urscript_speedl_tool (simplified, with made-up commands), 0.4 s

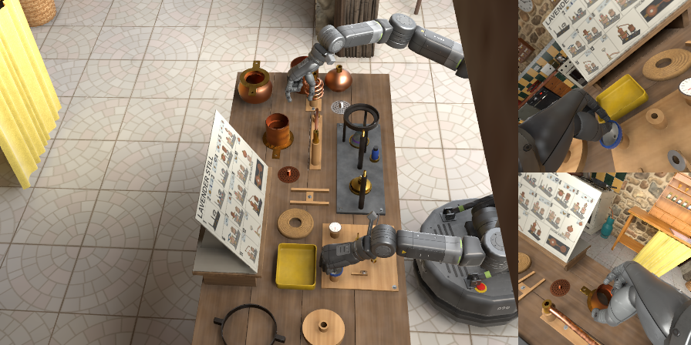R 60 1405 1563, -1 96 -26, -100 -3 -8, 34, tips 15 13 124, 15 81 126, 6 43 75, -10 40 66, -21 39 60. L 118 1571 995, -23 97 2, 97 23 -8, 0, tips 15 -40 124, 17 -53 125, 7 -44 65, -10 -41 58, -21 -40 52. Base. Camera 1636, -4 75 66, 100 5 0

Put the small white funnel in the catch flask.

right: speedl(in_tool([0.000, 0.000, 0.000, 0.00, 0.00, 0.00]), a=5)
right: rq_move(163)
right: set_thumb([0.000, 0.000, 0.000])
right: set_index([0.000, 0.000, 0.000])
right: set_middle([0.000, 0.000, 0.000])
right: set_ring([0.000, 0.000, 0.000])
right: set_little([0.000, 0.000, 0.000])
left: speedl(in_tool([0.050, 0.002, -0.116, 0.00, 0.00, 0.01]), a=5)
left: rq_move(255)
left: set_thumb([0.000, 0.000, 0.000])
left: set_index([0.000, 0.000, 0.000])
left: set_middle([0.000, -0.001, -0.004])
left: set_ring([0.000, -0.002, -0.003])
left: set_little([-0.001, -0.002, -0.002])
set_base([0.000, 0.000, 0.000])
